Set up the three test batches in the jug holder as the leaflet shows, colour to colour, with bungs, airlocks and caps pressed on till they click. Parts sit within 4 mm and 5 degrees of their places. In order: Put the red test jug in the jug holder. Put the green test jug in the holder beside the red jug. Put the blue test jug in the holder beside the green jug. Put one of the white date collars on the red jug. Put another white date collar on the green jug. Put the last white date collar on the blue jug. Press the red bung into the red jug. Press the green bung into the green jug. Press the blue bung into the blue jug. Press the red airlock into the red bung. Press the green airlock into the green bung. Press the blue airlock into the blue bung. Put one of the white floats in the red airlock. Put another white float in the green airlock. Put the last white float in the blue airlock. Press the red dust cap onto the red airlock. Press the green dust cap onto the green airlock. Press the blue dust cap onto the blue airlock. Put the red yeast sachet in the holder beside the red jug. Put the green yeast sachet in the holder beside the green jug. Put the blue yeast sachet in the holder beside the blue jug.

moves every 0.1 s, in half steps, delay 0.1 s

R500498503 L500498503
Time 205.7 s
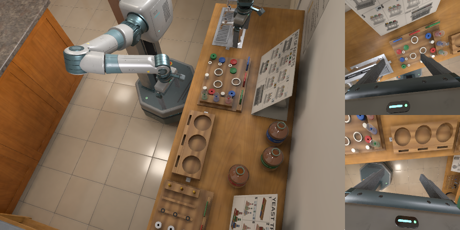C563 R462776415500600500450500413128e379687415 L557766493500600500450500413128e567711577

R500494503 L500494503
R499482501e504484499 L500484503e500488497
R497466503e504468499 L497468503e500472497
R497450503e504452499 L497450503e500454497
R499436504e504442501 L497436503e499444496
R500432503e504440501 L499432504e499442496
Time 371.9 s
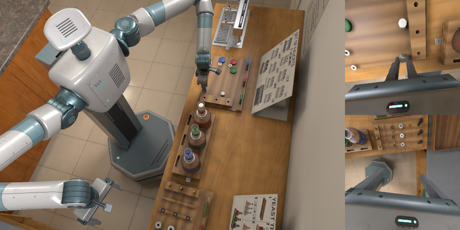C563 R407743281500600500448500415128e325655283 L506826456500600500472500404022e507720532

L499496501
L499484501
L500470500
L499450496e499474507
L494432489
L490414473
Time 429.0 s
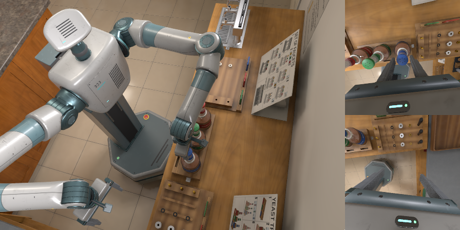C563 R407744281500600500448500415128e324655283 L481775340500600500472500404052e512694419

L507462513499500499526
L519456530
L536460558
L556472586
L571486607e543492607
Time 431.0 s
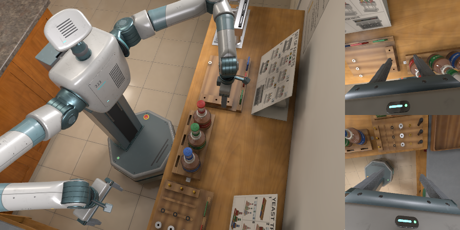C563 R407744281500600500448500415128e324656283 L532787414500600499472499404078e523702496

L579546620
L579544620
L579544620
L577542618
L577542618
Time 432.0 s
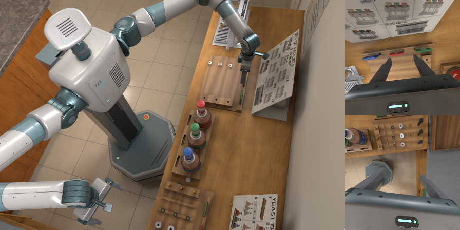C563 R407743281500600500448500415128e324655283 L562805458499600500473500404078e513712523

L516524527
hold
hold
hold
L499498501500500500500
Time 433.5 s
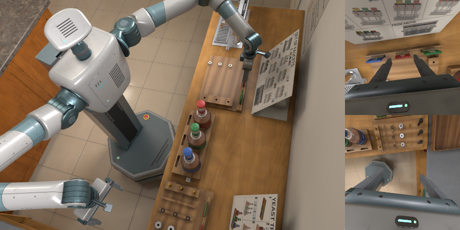C563 R407743281500600500448500415128e325655283 L565809463500600500473500404078e512713523

hold
L497512500
L497528500
L497542500
L497548500
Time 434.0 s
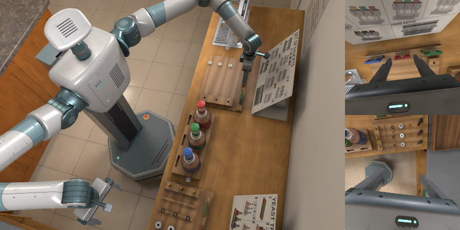C563 R407743281500600500448500415128e325655283 L565812462500600500473500404078e513714523

L497540500
L497528500
hold
hold
L499500501
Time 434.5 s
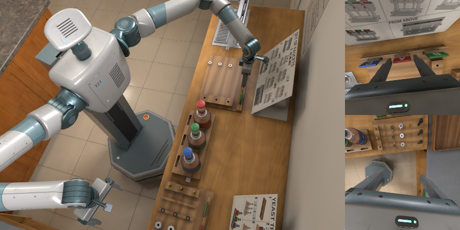C563 R407743281500600500448500415128e324655283 L564818462500600500472500404078e513717521

L499498501500500500477
hold
hold
hold
hold
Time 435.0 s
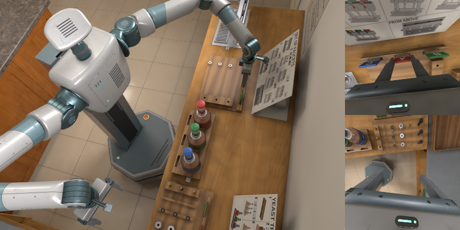C563 R407743281500600500448500415128e324655283 L565819462500600500472500404057e513717521

hold
L499494501
L499484501
L497470500
L497450500
L494436497
L472434480
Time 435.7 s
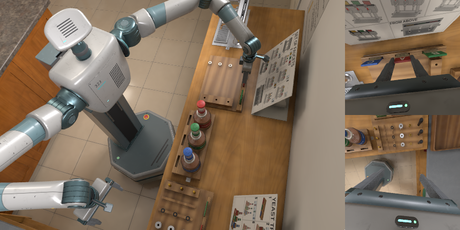C563 R407743281500600500448500415128e325655283 L565815462500600500473500404056e513716522

L443440461
L411456445e500482506
L388470437e497486500
L372482436e500490500
L364488439e503492494
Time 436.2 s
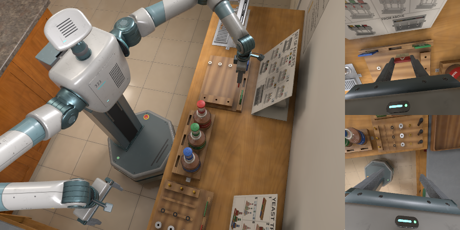C563 R407743281500600500448500415128e325655283 L553805455500600500473500404056e512712525

L360490446
L355490450
L355490453499502501500
L355488453
L355488450e521498456
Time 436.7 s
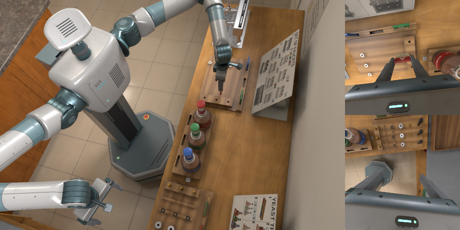C563 R407743281500600500448500415128e325655283 L526803443501600500472501404056e512711524

L358486444
L365486434
L372486422
L383490407
L398494396e547504341
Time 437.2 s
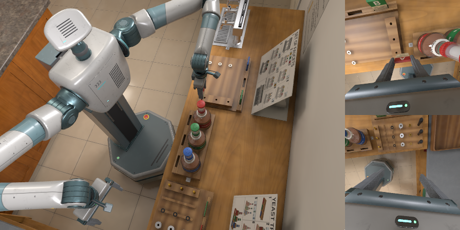C563 R407743281500600500448500415128e325655283 L499800431501600500472500404056e518711511

L413500392
L429506396
L447516414
L463524435
L479528462
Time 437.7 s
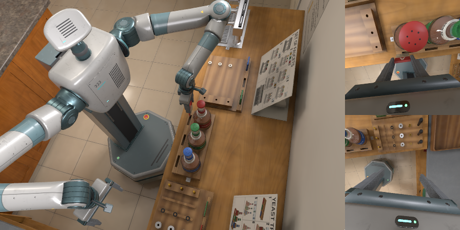C563 R407744281500600500448500415128e325655283 L483801411500600500472501404056e526713481

L487528482
L497524494
L497518500
hold
hold
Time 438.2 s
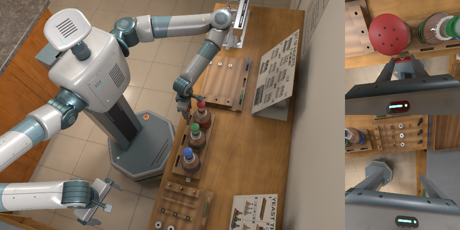C563 R407744281500600500448500415128e324655283 L480806405500600500472500404056e526718474

hold
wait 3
L501500504
hold
hold
hold
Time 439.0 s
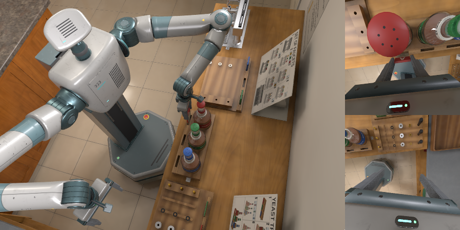C563 R407744281500600500448500415128e324655283 L481807406500600500472500404056e526718474

hold
L499518504
L499534504
L499542504e497526494
L499536501e499518493
Le500510497
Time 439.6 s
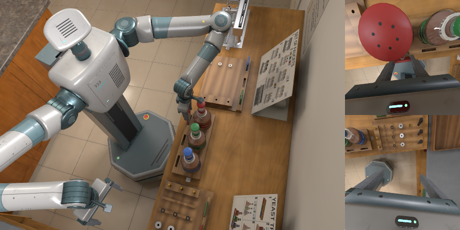C563 R407744281500600500448500415128e324655283 L481811406500600500472500404056e526721474

L499510501
hold
hold
hold
L500510503
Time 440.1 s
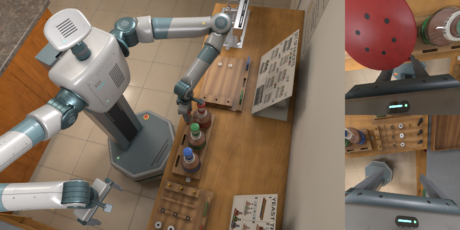C563 R407744281500600500448500415128e324655283 L481814406500600500472500404056e526722474

L500520503
L500524503
L499522501
L499514501
hold
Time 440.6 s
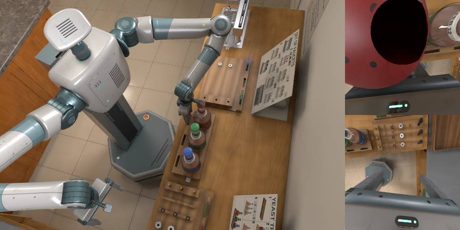C563 R407744281500600500448500415128e325655283 L481817406500600500472500404056e526725474

hold
hold
L500500503500500500517
hold
hold
hold
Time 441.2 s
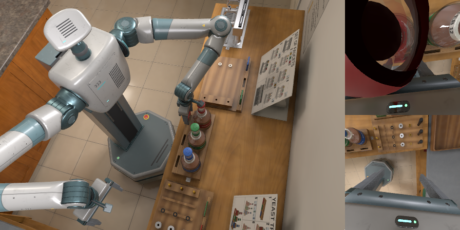C563 R407744281500600500448500415128e325655283 L481818406500600500472500404073e526726473

L499496501
L499488501
L499478501
L500464503
L500452503500500500505
L503436508
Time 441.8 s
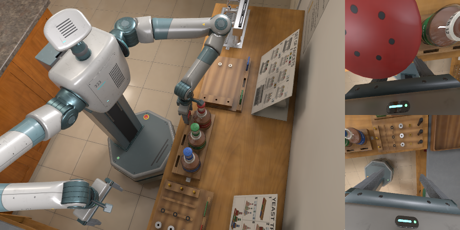C563 R407744281500600500448500415128e324655283 L481815406500600500472500404073e526724474

L507424521
L521418547e499436564
Re504500499 L540418573e491434603
L564436592e480446632
L584458597e470464644
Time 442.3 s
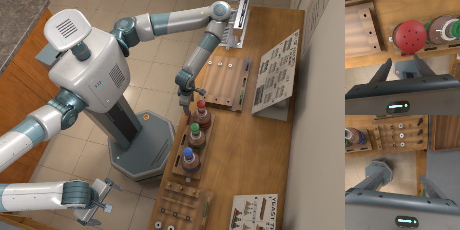C563 R407744281500600500448500415128e324655283 L485800413500600500472500404078e526714482

L602484587e465484635
L618502571e467492613
L629514552
L636518536
L639520522
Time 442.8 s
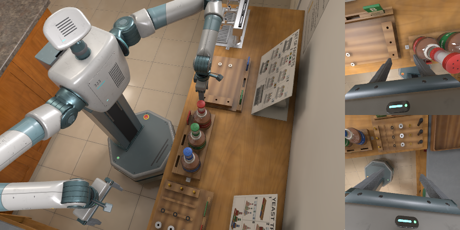C563 R407743281500600500448500415128e325655282 L506798428499600500472500404078e520709508

L643518515
L644516510500498497500
L644516510
L640516512
L634518515e513506473
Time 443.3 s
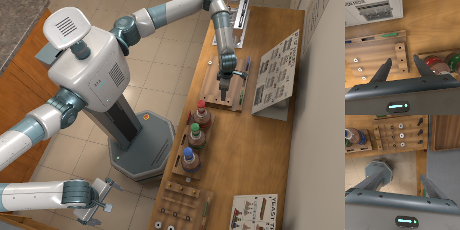C563 R407744281500600500448500415128e325655282 L535802431499600500472500404078e518711511

L617522515
L595526515
L564528512
L537528508
L517520506
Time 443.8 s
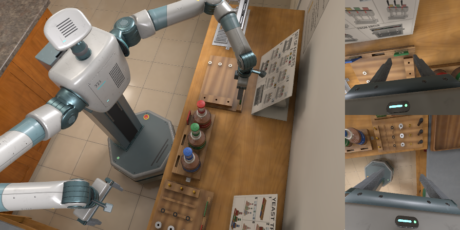C563 R407743281500600500448500415128e324655282 L555807433499600500472500404078e520713507

hold
hold
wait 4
L499498499
hold
hold
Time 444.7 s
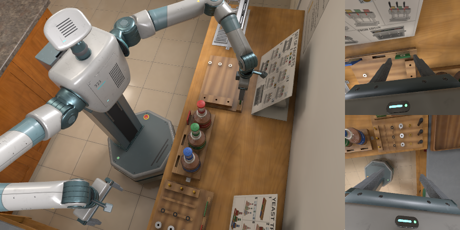C563 R407743281500600500448500415128e324655282 L556809434500600500472500404078e520714506

L499512499
L497528500
L497542500
L497548500
L499540501
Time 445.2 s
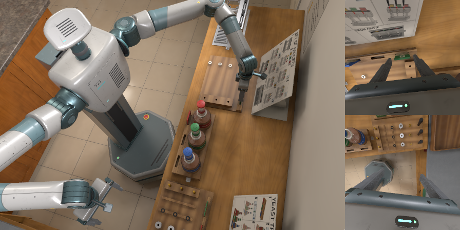C563 R407743281500600500448500415128e324655282 L556813433500600500473500404078e521716505

L499528501
hold
L499506501
hold
L499500499500500500477
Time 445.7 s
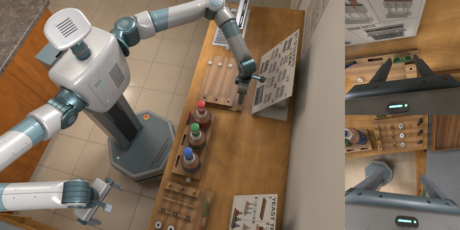C563 R407743281500600500448500415128e324655282 L556819433500600500472500404078e521719504

hold
L499498501
L499498501
hold
L499496501
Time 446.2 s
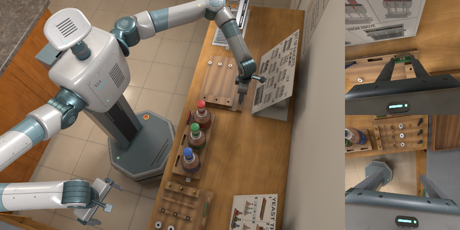C563 R407744281500600500448500415128e324655282 L556819433500600500472500404057e521719504

L499492501
L499482501
L499470501
L499452501
L497434500
L491414494e500460506
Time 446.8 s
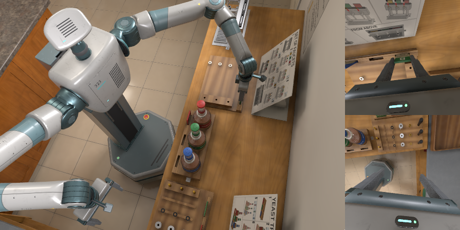C563 R407743281500600500448500415128e324655282 L556815433500600500472500404056e521717505

L482400485e499452504
L466390469e501450496
L449388455e504450484
L435390444e506452477
L426394438e507448467
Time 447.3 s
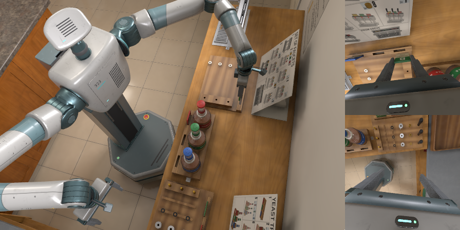C563 R407743281500600500448500415128e325655282 L552796429500600500472500404056e520708506

L419398437
L412402435
L408406437
L406408438
L403410441
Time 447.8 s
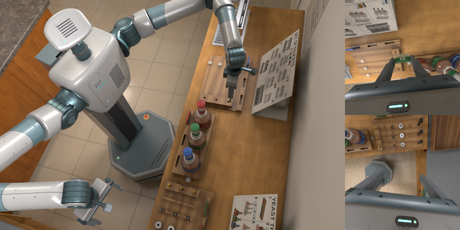C563 R407743281500600500448500415128e324655283 L537776416501600500473500404056e521698499

L401412441e504448442
L395416441e501440439
L392422441
L387432441
L382444440
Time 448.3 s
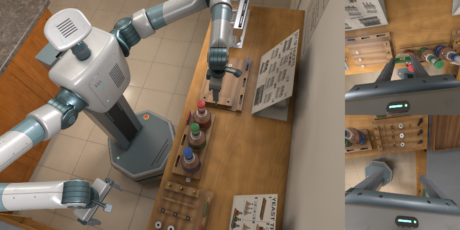C563 R407743281500600500448500415128e324655283 L517759404501600500473500404056e522687489

L378464439
L377488437e495468400
L382520437
L388548440499502501500
L401576444
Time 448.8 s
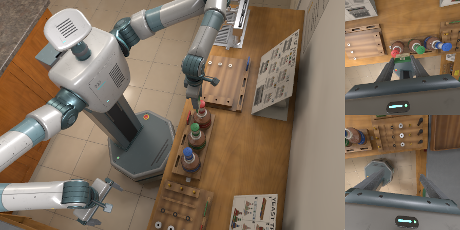C563 R407744281500600500448500415128e325655283 L494753391501600500473501404056e521680470

L415596450
L429614458e501560402
L440622464e501568414
L452630469e501576425
L462632473
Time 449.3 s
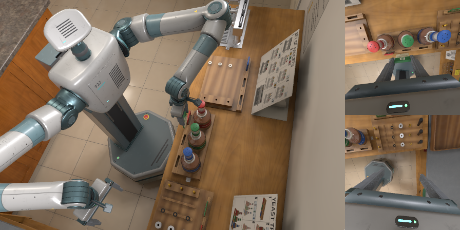C563 R407744281500600500448500415128e325655283 L478772380500600501472501404056e522688450

L472628480
L479618487
L487600493
L491580497
L497558500
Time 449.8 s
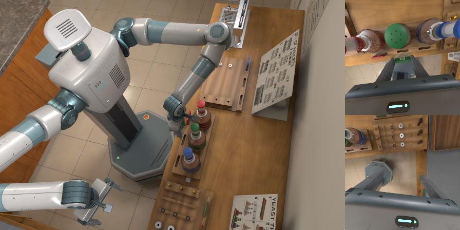C563 R407744281500600500448500415128e324655283 L472797376500600500472500404056e522704440

L499542501
L499528501
L500518503
hold
hold
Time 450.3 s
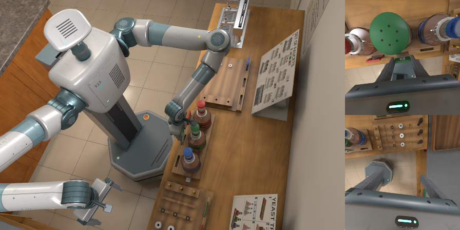C563 R407744281500600500448500415128e324655283 L472806375500600500472500404056e522711438

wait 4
L499498504
hold
hold
hold
L500518503
L500534503e497518492
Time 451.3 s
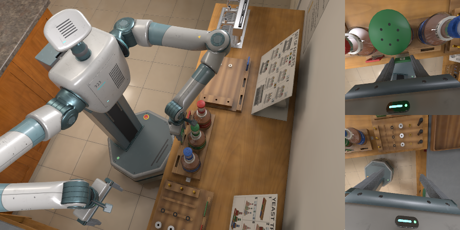C563 R407744281500600500448500415128e324655283 L472807376500600500472500404056e522711439

Re504498499 L499542504e497526492
L500536503
hold
hold
hold
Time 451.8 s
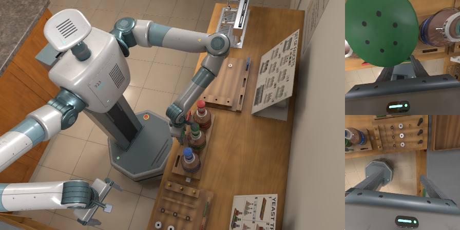C563 R407744281500600500448500415128e324655283 L472813376500600500472500404056e521715438

hold
hold
L499510501
L500520503
L500526503
L500522503
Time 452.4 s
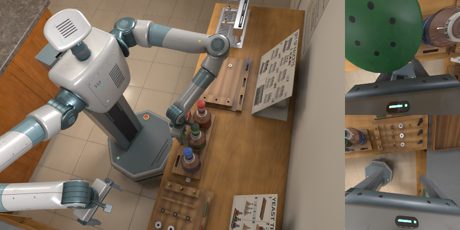C563 R407744281500600500448500415128e324655283 L472815376500600500472500404056e521716438

hold
L497506503
hold
hold
L500500503
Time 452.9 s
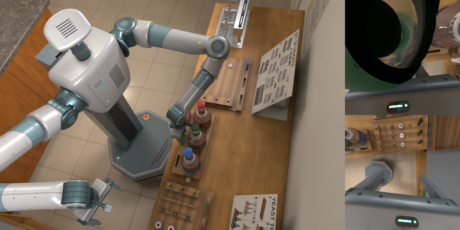C563 R407744281500600500448500415128e324655283 L472818376500600500472500404056e521719437

hold
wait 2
L499498501500500500517
hold
hold
L500498503
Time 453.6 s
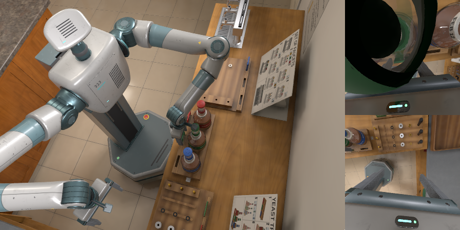C563 R407744281500600500448500415128e324655283 L472818376500600500472500404073e521719437

L500494503
L500484503
L500472503
L500458503
L500442506500500500505
L503424508
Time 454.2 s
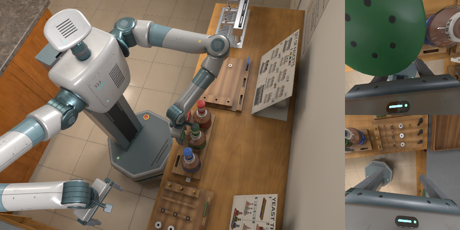C563 R407744281500600500448500415128e324655283 L472815376500600500472500404073e521717438

L509404520e506432525
L517388537e510414549
L529378554500500497500
L537376570
L546382582
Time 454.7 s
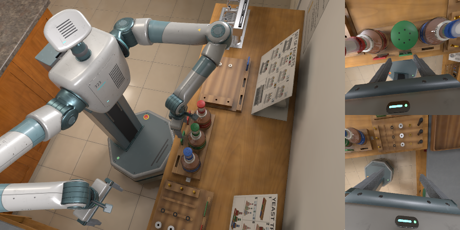C563 R407744281500600500448500415128e324655283 L474796380501600500472500404078e523703445

L553392592
L561404600500500497500e501440641
L569416607e495454653
L576430611e488470657
L581444614e481486661
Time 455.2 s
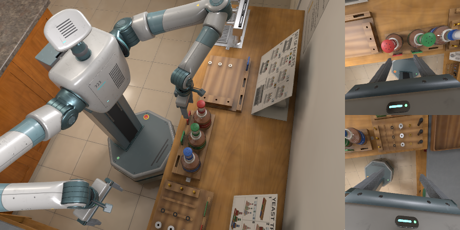C563 R407744281500600500448500415128e324655283 L485775397502600499472499404078e524689471

L588462615500500497500e474502660
L595480617e468518657
L600498615e464530647
L601514614500498497500e460540635
L602528610501498496500e460546620
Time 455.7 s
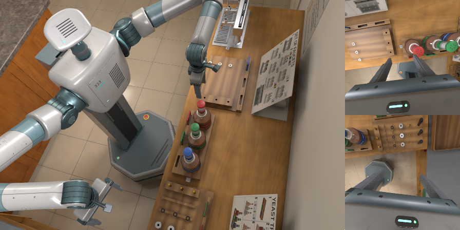C563 R407743281500600500448500415128e324655283 L503768420503600498472499404078e519689503

L601538605e458546608
L601546603501500496500e458546596
L602552601e460546584
L602554598500500494500e459540575
L602558598
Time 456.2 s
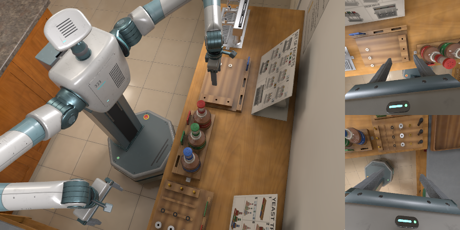C563 R407743281500600500448500415128e325655283 L523776440505600498472499404078e510698525

L601558597
L601558600500500494500
L598556600
L600556601
L598554603499498496500e480520526
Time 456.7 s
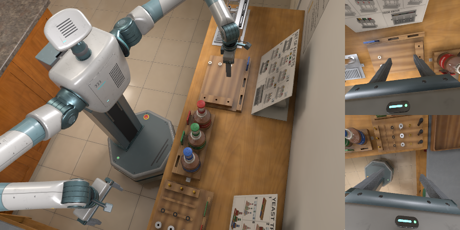C563 R407743281500600500448500415128e325655283 L543787460506600498472500404078e503706537

L598554603e486514517
L595554603
L593554600500500494500
L583554593
L568552579
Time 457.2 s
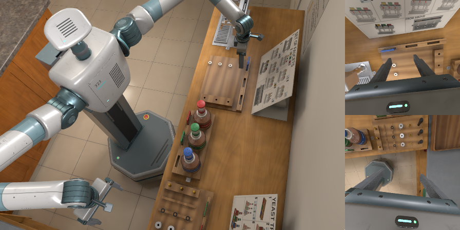C563 R407743281500600500448500415128e325655283 L563799480507600497472499404078e500709541

L551546559
L533540538
L517528520
L506516508
hold
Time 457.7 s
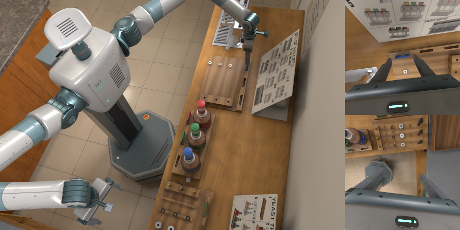C563 R407743281500600500448500415128e325655283 L573808491509600497472499404078e501712540

hold
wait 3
L497498497
hold
L497496497
hold
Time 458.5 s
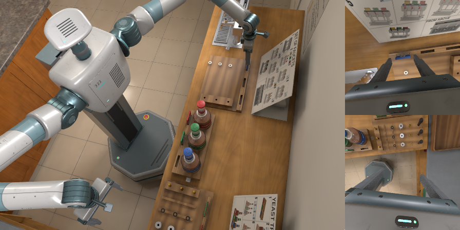C563 R407743281500600500448500415128e325655283 L573809491509600497472500404078e501713539

hold
L497512497
L497528497
L496542499
L497548500
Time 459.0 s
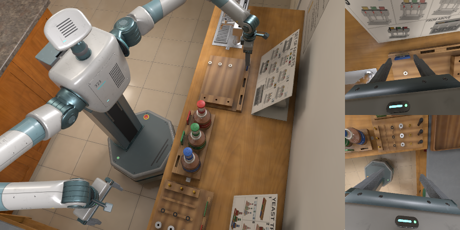C563 R407743281500600500448500415128e325655283 L573811491509600497472500404078e502713539

L497540500e511506486
L497528500
hold
hold
L499500501
